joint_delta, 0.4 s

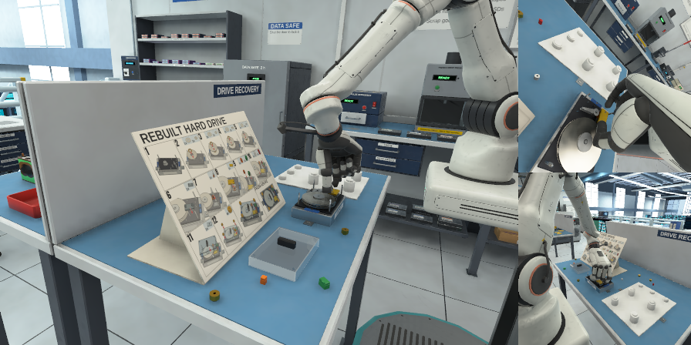R joints -41 28 110 -49 90 114, 422 196 47, -16 0 -99, -1 -100 0, 22, tips 24 37 155, 24 97 157, 9 62 96, -14 59 85, -31 57 77. Torso joints 590. Base. Camera 218 1053 369, 45 -84 -31, -88 -48 4

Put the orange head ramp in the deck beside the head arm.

R459484476469540460499t500500500i500500500m500500509r500500505l502498506 B500500500
